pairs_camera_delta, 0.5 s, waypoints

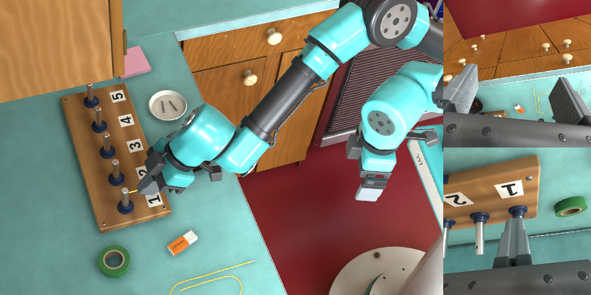R -145 80 1422, -62 59 52, 33 80 -50, 0. L 264 43 1327, -8 56 82, -3 83 -56, 94. Camera 1301, 8 -56 -82

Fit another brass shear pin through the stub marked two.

R: position x=-11 y=+3 z=-2 rotation rx=-0.1 ry=+0.3 rz=+0.3 | L: position x=+0 y=+0 z=+0
